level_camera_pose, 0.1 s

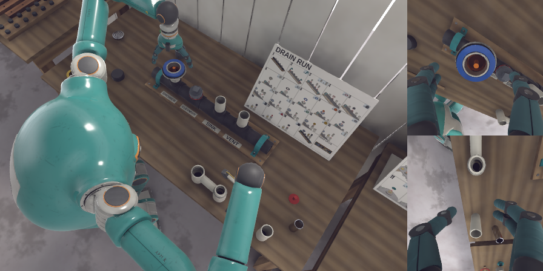R 122 935 239, 1 100 0, 65 -1 76, 67, tips 0 -43 145, 12 42 146, -12 41 146. L -118 898 782, -2 100 1, 98 2 -19, 126, tips 0 73 146, 12 -73 147, -12 -73 147. Base. Camera 1101, 0 89 45, 100 -1 0
R531734310501600500565499576067t500500500i500500500m500500500 L470724446498600501598502481126t500500500i500500500m500500500 B500500500

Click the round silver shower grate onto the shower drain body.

R531734310501600500565499576068i500501500 L469720448498600501598502481107t500489500i500512500m500512500
